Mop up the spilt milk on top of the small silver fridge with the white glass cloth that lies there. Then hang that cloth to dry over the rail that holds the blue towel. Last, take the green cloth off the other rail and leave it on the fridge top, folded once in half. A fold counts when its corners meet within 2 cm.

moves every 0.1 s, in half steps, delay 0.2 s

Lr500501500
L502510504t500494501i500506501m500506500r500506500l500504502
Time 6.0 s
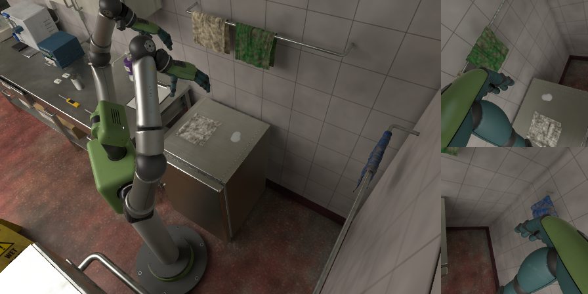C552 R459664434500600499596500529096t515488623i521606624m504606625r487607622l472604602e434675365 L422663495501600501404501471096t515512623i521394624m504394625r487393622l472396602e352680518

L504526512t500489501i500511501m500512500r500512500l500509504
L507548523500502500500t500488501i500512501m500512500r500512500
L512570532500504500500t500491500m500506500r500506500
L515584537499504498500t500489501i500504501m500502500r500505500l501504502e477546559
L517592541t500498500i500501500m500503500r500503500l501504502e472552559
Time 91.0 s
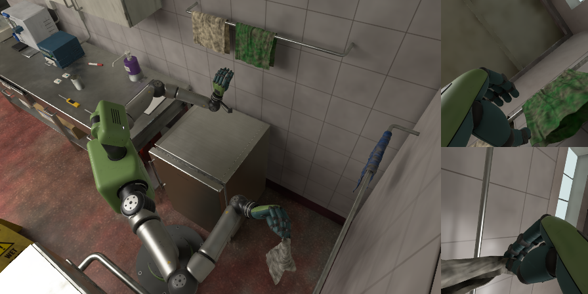C552 R534725332535492407565431531000t514540624i522550625m505551625r487547621l473549610e450751300 L493741555557438554520574564050t515486625i521421626m504421625r487421622l472418609e392757551

R492394497511484474500
R494394496511482474500
R495394496512482476500
R496396493510484477500
R496400493509482478500
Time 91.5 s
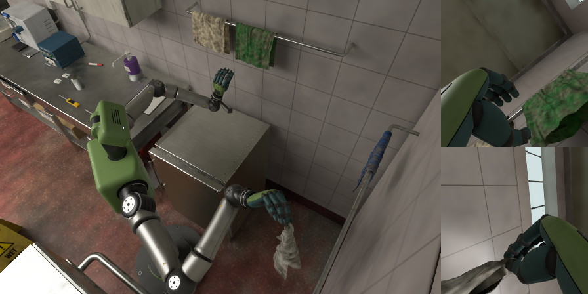C552 R532698331547493412545416531000t514540624i522550625m505551625r487547621l473549610e449748300 L493741555557438554520574564050t515486625i521421626m504421625r487421622l472418609e392757551

R497402490510482479500
R499402485510482479500e506474508
R502400486510482479500
R501402484509482482500
R502406483507480483500
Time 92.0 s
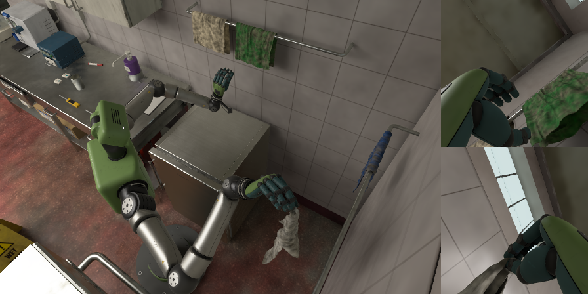C552 R532670329559491420522406527000t514540624i522550625m505551625r487547621l473549610e451743303 L493741555557438554520574564050t515486625i521421626m504421625r487421622l472418609e392757551

R503406480507480483500
R505406479507480483500
R507408478505480484500e506464517
R506410477505482484500
R503408476505482484500
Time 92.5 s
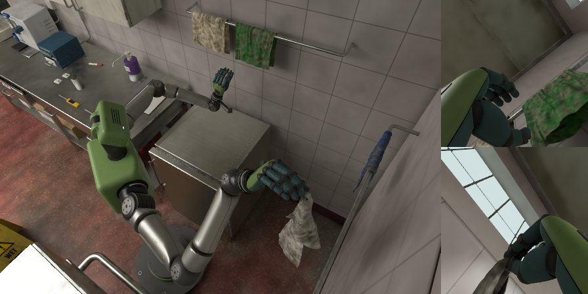C552 R534644324571486431503402522000t514540624i522550625m505551625r487547621l473549610e455736307 L493741555557438554520574564050t515486625i521421626m504421625r487421622l472418609e392757551

R507410478505480484500
R507412478505480484500
R505418479506482486500e508454532
R503436485505486488500e503460528
R502456490503492492500
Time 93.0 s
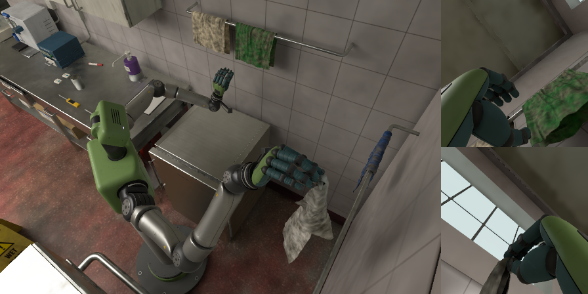C552 R536619318580479443486402515000t514540624i522550625m505551625r487547621l473549610e458725314 L493741555557438554520574564050t515486625i521421626m504421625r487421622l472418609e392757551

R504480494500496496500
R502494499
hold
hold
hold
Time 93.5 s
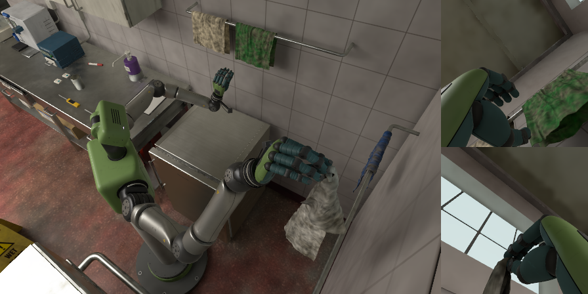C552 R536611317582476448480403513000t514540624i522550625m505551625r487547621l473549610e459718319 L493741555557438554520574564050t515486625i521421626m504421625r487421622l472418609e392757551

hold
hold
hold
hold
hold
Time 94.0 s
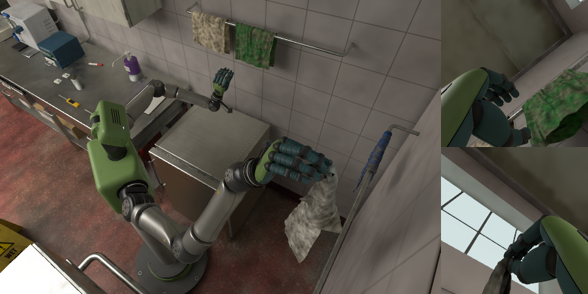C552 R536611317582476448480403513000t514540624i522550625m505551625r487547621l473549610e459718319 L493741555557438554520574564050t515486625i521421626m504421625r487421622l472418609e392757551

hold
hold
hold
hold
hold
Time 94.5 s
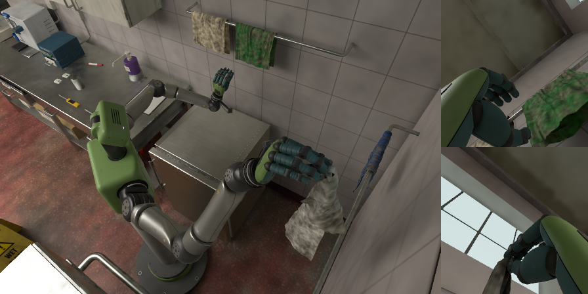C552 R536611317582476448480403513000t514540624i522550625m505551625r487547621l473549610e459718319 L493741555557438554520574564050t515486625i521421626m504421625r487421622l472418609e392757551

hold
hold
hold
hold
hold
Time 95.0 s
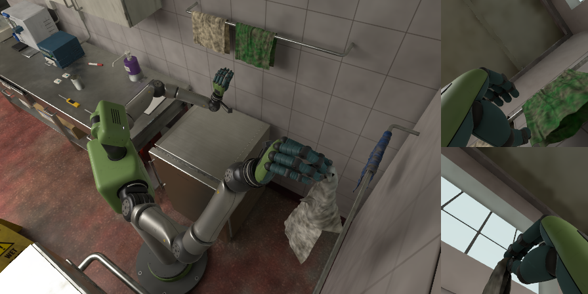C552 R536611317582476448480403513000t514540624i522550625m505551625r487547621l473549610e459718319 L493741555557438554520574564050t515486625i521421626m504421625r487421622l472418609e392757551

hold
hold
hold
hold
hold
